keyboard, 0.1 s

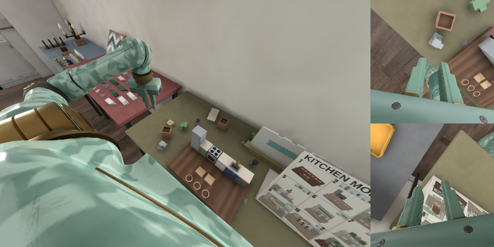R 627 366 -282, -1 100 0, -99 -1 -10, 28. L -151 365 408, -1 100 -1, 99 1 -16, 20. Base. Head 39 50. Camera 668, 0 77 64, 100 0 0

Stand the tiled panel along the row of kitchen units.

B -1 3 1.3
